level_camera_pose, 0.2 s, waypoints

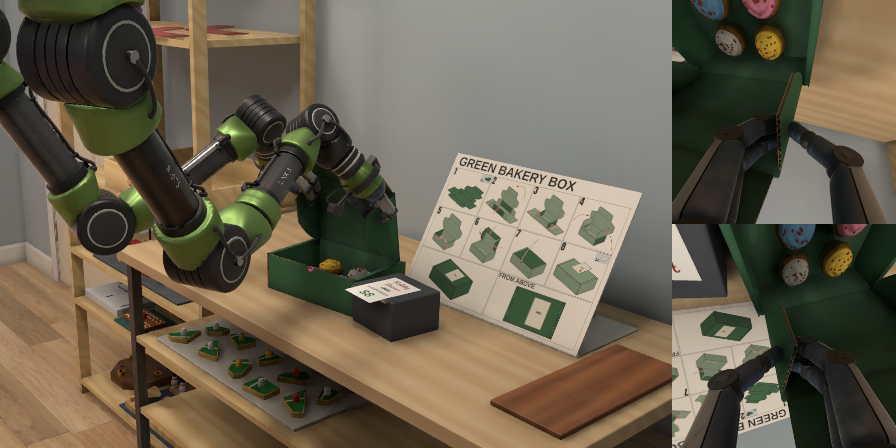R 88 438 1556, 33 74 59, -74 -19 64, 0, tips 0 -8 144, 12 8 147, -12 5 144. L -47 439 1694, 60 74 31, -62 18 77, 0, tips 0 11 144, 12 -4 144, -12 -4 143. Base. Camera 614, 0 28 96, 100 -1 0
R522610639533574559426481564000t500500500i500500500m500500500 L488610673560574531438518577000t500500500i500500500m500500500 B500500500

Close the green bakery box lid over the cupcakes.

R516616634545550574420485559000t500522488i500475485m500495498 L484616667574551544442514581000t500477488i500516491m500507497
